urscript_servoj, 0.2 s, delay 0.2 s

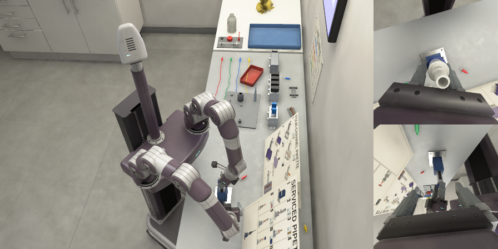R joints -1 41 29 71 -143 -77 29, 418 -56 226, -48 58 -66, -77 -64 -1, 94. L joints -21 35 16 112 13 36 12, 309 63 166, -35 -2 -94, -6 100 0, 42. Torso joints 778. Base. Camera 866 -647 1707, -47 44 -76, 76 64 -10
servoj([-0.0087, 0.7167, 0.4999, 1.2471, -2.4999, -1.3498, 0.5090]) # right
rq_move(0) # right
servoj([-0.3596, 0.6025, 0.2850, 1.9607, 0.2347, 0.6324, 0.2026]) # left
rq_move(142) # left
set_torso([0.778])
set_base([0.000, 0.000, 0.0000])

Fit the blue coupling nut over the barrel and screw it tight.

servoj([-0.0085, 0.7178, 0.4996, 1.2462, -2.4997, -1.3504, 0.5090]) # right
servoj([-0.5366, 0.6042, 0.2890, 1.9367, -0.0936, 0.6515, -0.0766]) # left
rq_move(169) # left
set_base([0.000, 0.000, -0.0001])
